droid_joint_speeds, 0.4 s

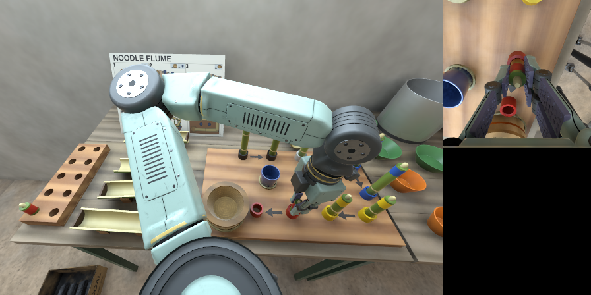R joints -21 107 73 139 66 89 -30, 404 -234 79, 0 1 -100, -100 0 0, 19. Torso joints 591. Base. Head -8 48. Camera 234 -11 518, 66 -9 -74, -14 -99 0

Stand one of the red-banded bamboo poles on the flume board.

[0.01, -0.01, 0.05, 0.02, 0.05, -0.03, -0.01, 1.00, 0.000, 0.000, 0.000, 0.000, 0.00, 0.00]
